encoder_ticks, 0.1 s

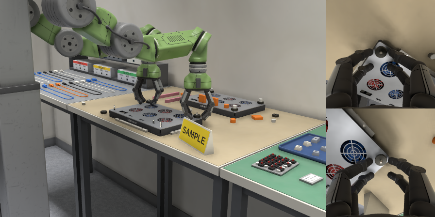R joints 1 -30 77 46 37 -115 81, 452 -210 41, -1 -3 -100, 72 -69 2, 31, tips 18 -23 146, 18 23 146, -18 23 147, -18 -23 147. L joints -20 -14 56 58 135 127 -83, 454 62 41, -3 1 -100, 53 -85 -2, 31, tips 18 24 147, 18 -23 147, -18 -23 147, -18 23 147. Torso joints 756. Base. Camera -424 -1016 382, 64 72 -26, 75 -66 1
2056,1711,2926,2573,2464,737,2972,31,18,-23,146,18,23,146,-18,23,147,-18,-23,147,1822,1889,2680,2711,3587,3492,1101,31,18,24,147,18,-23,147,-18,-23,147,-18,23,147,756,0,0,2048

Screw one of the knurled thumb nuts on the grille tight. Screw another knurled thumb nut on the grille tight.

2056,1714,2925,2572,2463,737,2971,22,18,-19,146,18,20,146,-18,19,147,-18,-18,147,1823,1890,2680,2707,3586,3493,1098,21,18,19,147,18,-19,147,-18,-18,147,-18,18,147,756,0,0,2048
